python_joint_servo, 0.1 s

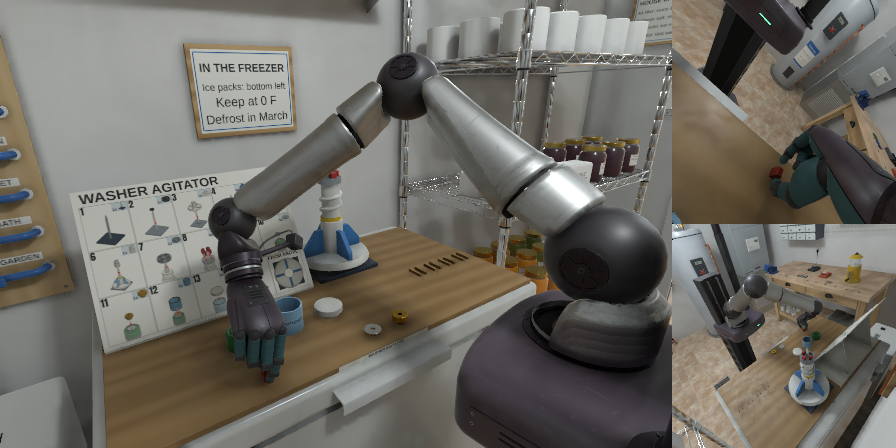R joints 3 56 45 87 -7 72 -135, 407 257 38, 2 14 -99, -99 16 1, 13, tips 15 27 124, 15 67 126, 7 44 74, -10 41 66, -21 39 60. Torso joints 682. Base. Camera -32 487 432, 71 -63 -33, -67 -74 -4
arm.servo_j([0.053, 0.985, 0.789, 1.518, -0.117, 1.259, -2.364])
arm.gripper.move(0.013)
arm.move_thumb(0.015, 0.027, 0.124)
arm.move_index(0.015, 0.067, 0.126)
arm.move_middle(0.007, 0.044, 0.074)
arm.move_ring(-0.010, 0.041, 0.066)
arm.move_little(-0.021, 0.039, 0.060)
torso.move(0.682)
base.move(0.000, 0.000, 0.000)

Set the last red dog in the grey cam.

arm.gripper.move(0.008)
arm.move_thumb(0.014, 0.032, 0.124)
arm.move_index(0.015, 0.061, 0.126)
arm.move_middle(0.007, 0.043, 0.073)
